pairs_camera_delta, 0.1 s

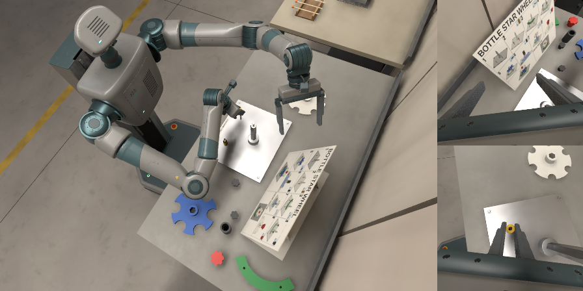R 99 -161 1279, 45 7 89, 63 68 -37, 19. L 297 -71 1005, 20 78 59, -97 24 2, 128. Base. Camera 1204, -12 -40 -91

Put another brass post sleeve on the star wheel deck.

R: position x=+1 y=+2 z=+5 rotation rx=+0.1 ry=+0.1 rz=+0.0 grip=-19 | L: position x=+0 y=+0 z=+0 rotation rx=+0.1 ry=+0.0 rz=+0.0
